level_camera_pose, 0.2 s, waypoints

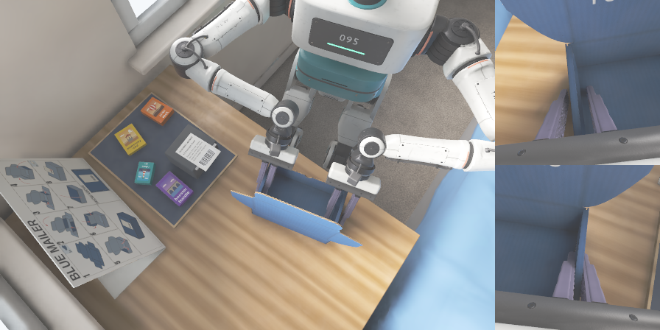R -1 907 270, -25 79 -56, -92 -1 39, 9. L 206 908 182, -25 78 -57, -92 0 39, 32. Base. Camera 932, -4 93 37, 100 5 0
R500727317475579444408499539009 L551727296475578443408500539032 B500500500

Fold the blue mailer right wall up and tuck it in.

R500727317475579444408498539007 L552727295475578443408500539032 B495501487
